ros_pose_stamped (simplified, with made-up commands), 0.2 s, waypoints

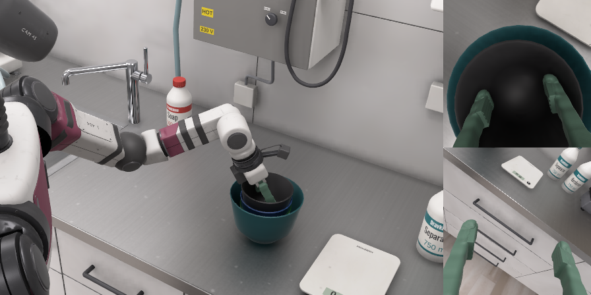R 497 -309 1092, 49 72 -50, 87 -44 23, 100. L 585 273 1069, 44 3 -90, 7 -100 0, 69. Camera 199 -745 1901, 22 81 -54, 97 -23 4
right_pose: {position: {x: 0.4966, y: -0.3086, z: 1.0920}, orientation: {x: -0.706, y: -0.501, z: -0.470, w: 0.173}}
right_gripper: {position: 0.1000}
left_pose: {position: {x: 0.5854, y: 0.2732, z: 1.0692}, orientation: {x: -0.974, y: -0.033, z: -0.224, w: 0.009}}
left_gripper: {position: 0.0691}

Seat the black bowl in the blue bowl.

right_pose: {position: {x: 0.4961, y: -0.3086, z: 1.0922}, orientation: {x: -0.706, y: -0.501, z: -0.470, w: 0.173}}
left_pose: {position: {x: 0.5854, y: 0.2731, z: 1.0632}, orientation: {x: -0.974, y: -0.034, z: -0.225, w: 0.009}}
left_gripper: {position: 0.0717}
